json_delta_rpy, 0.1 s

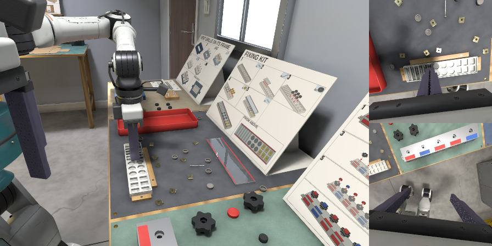R 342 -150 213, 0 0 -100, 0 -100 0, 128. L 343 244 25, 0 0 -100, 43 -90 0, 2. Base. Camera 567 -304 412, -13 89 -44, 99 16 3

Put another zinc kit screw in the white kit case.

{"left": {"grip": 0.10}}
